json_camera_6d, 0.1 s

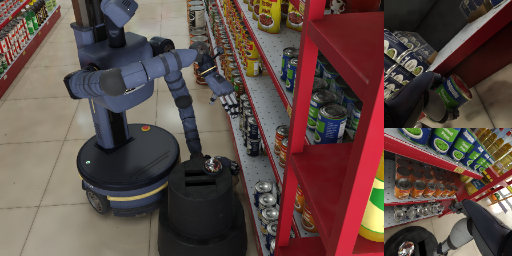R 118 -75 1404, 4 83 56, 74 35 -57, 96, tips 15 -12 123, 21 106 124, 4 106 125, -13 107 122, -28 104 102. L 199 254 2062, 40 68 61, -90 40 14, 68, tips 16 -10 125, 21 -93 126, 4 -93 125, -13 -92 121, -27 -93 107. Camera 1466, -4 -83 -56
{"right": {"position": [0.118, -0.075, 1.404], "rotation": [0.672, -0.437, 0.598, 0.740, 0.355, -0.571], "gripper": 0.096, "thumb": [0.015, -0.012, 0.123], "index": [0.021, 0.106, 0.124], "middle": [0.004, 0.106, 0.125], "ring": [-0.013, 0.107, 0.122], "little": [-0.028, 0.104, 0.102]}, "left": {"position": [0.199, 0.254, 2.062], "rotation": [0.149, 0.612, -0.777, -0.905, 0.401, 0.142], "gripper": 0.068, "thumb": [0.016, -0.010, 0.125], "index": [0.021, -0.093, 0.126], "middle": [0.004, -0.093, 0.125], "ring": [-0.013, -0.092, 0.121], "little": [-0.027, -0.093, 0.107]}}

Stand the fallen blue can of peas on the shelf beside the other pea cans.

{"right": {"position": [0.117, -0.075, 1.404], "rotation": [0.672, -0.437, 0.598, 0.740, 0.354, -0.572], "gripper": 0.096, "thumb": [0.015, -0.012, 0.123], "index": [0.021, 0.106, 0.124], "middle": [0.004, 0.106, 0.125], "ring": [-0.013, 0.107, 0.122], "little": [-0.028, 0.104, 0.102]}, "left": {"position": [0.190, 0.213, 2.024], "rotation": [0.150, 0.587, -0.796, -0.897, 0.419, 0.140], "gripper": 0.053, "thumb": [0.017, -0.044, 0.118], "index": [0.020, -0.073, 0.126], "middle": [0.004, -0.083, 0.125], "ring": [-0.012, -0.086, 0.121], "little": [-0.027, -0.089, 0.109]}}
